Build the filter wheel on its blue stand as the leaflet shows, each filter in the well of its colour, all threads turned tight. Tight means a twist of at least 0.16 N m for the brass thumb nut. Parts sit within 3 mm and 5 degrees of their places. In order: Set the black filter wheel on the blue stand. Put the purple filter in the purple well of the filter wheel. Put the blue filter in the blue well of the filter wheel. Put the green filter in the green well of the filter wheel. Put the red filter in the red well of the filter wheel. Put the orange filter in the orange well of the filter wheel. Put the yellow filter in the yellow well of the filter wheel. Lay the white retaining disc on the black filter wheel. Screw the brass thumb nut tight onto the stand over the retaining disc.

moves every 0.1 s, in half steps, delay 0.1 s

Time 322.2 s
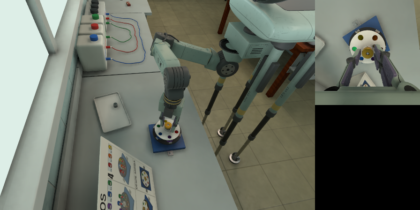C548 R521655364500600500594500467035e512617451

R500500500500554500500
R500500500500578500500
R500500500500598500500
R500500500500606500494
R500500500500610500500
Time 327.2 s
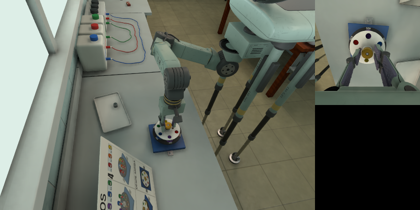C548 R521655363500600500406500466036e513616451

R500500500500396500500
R500500500500394500500e501496501
R500500500500396500500
R500498500500396500500e497510497
R500500500500396500500e501494501
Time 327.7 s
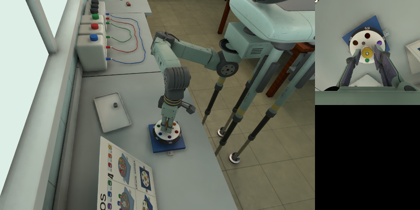C548 R521655364500600500487500401036e513617451

R500502500500396500500
R500500500500396500500e499504499
R500500500500396500500e503492500
R500500500500398500500
R500500500500398500500
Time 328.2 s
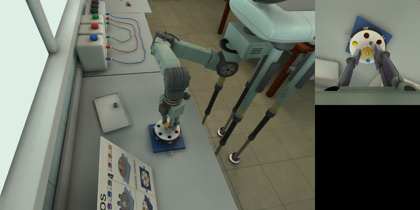C548 R521655364500600500575500434036e513616451

R499500499500418500500
R500500500500440500500
R501500501500468500500
hold
hold
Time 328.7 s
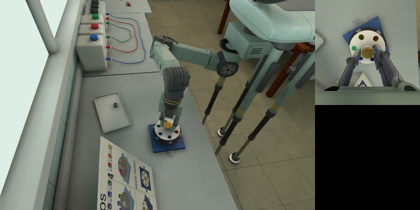C548 R521655364500600500597500475036e512620450

R500500500501506501487
R500500500501516501500
R500500500500534500500
R500500500499554499500
R500500500500578500500
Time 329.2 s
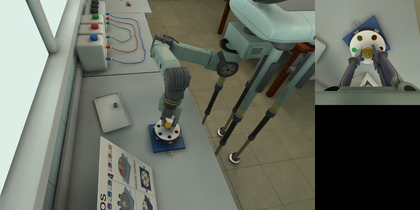C548 R521655364500600500587500451028e512618450

R500500500500598500493e508468509
R500500500500608500504
R500500500500608500500
R500500500500608500500
R500500500500610500500
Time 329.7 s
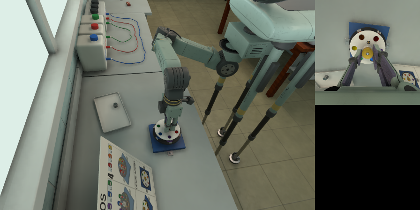C548 R521655364500600500507500400028e515610452

R500500500500608500500e507482504
R500500500500608500500e503494500
R500500500500610500500e504492501
R499500499500608500500e501498499
R499500499500610500500e499502499
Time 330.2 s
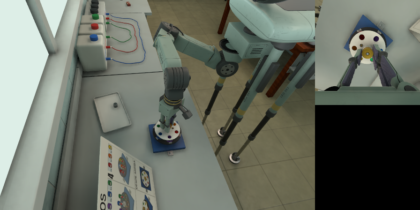C548 R521655364500600500425500434028e516607453

R499500499500610500500e497508497
R499500499500608500500
R499500499500610500500e499502499
R499500499500612500500e499502499
R499500499500608500500e497508497
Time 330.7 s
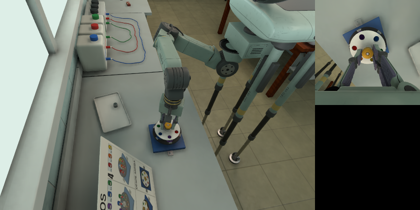C548 R521655364500600500405500532028e516607453

R499500499500608500500e500500500
R499500499500610500500e500498500
R499500499501610501500e500498500
R499500499500610500500e503494500
R499500499500610500500e500500500
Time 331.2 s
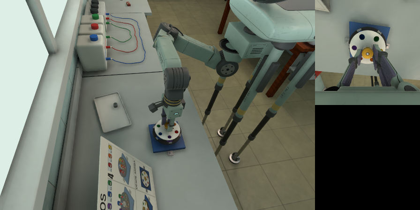C548 R521656364501600500490500600028e516607453

R499500499501608501500e500502500
R500500500500608500500e499506499
R500500500500608500500
R500500500500588500500e507482501
R500500500501560501500
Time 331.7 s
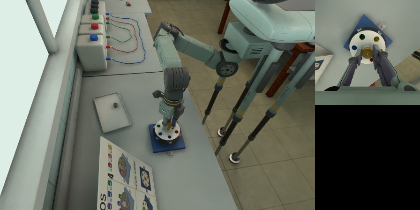C548 R521656364500600500572500570028e516606453

R500500500500532500500
hold
hold
R500500500500482500510
R500500500500462500509
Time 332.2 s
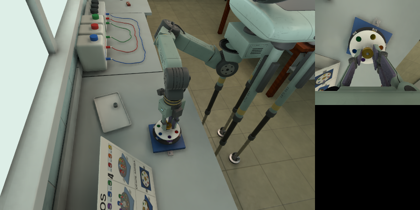C548 R521656364500600500584500555028e517604453

R500500500500432500500
R500500500500408500500
R500500500500398500500
R500500500500394500500e486538491
R500500500500394500500
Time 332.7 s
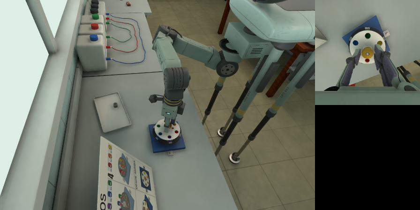C548 R521655364500600500513500599037e514612452

R500502500500394500500
R500500500500394500500
R500500500500392500500e500500500
R500500500500392500500
R500500500499394501500e501496501
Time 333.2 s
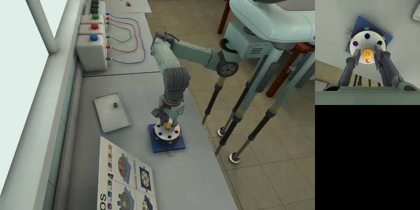C548 R521655364500600500423500564037e513616451

R500500500500394500500e501496501
R499500501500396500500
R500500500500416500500e499504499
R500502500500440500500e504484504
R500500500500468500500
